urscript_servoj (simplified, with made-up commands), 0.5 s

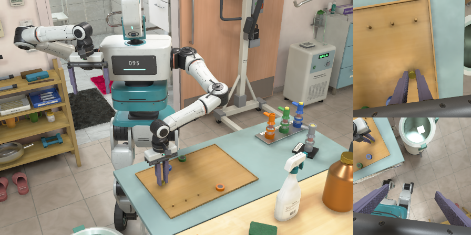R joints 133 44 -95 116 -51 98 -106, 321 -160 361, 0 0 -100, 1 -100 0, 128. L joints 78 29 -94 84 -99 79 90, 504 143 26, 0 0 -100, 56 -83 0, 20. Torso joints 379. Base. Camera 1713 281 1030, -87 -5 -50, -5 100 -2
right: servoj([2.3159, 0.7618, -1.6534, 2.0325, -0.8935, 1.7134, -1.8523])
right: rq_move(0)
left: servoj([1.3681, 0.5123, -1.6479, 1.4712, -1.7356, 1.3810, 1.5712])
left: rq_move(216)
set_torso([0.379])
set_base([0.000, 0.000, 0.0000])

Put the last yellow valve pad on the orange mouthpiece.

left: servoj([1.4537, 0.7456, -1.6001, 1.7443, -1.6765, 1.4787, 1.5943])
left: rq_move(222)
set_base([0.000, 0.000, 0.0001])
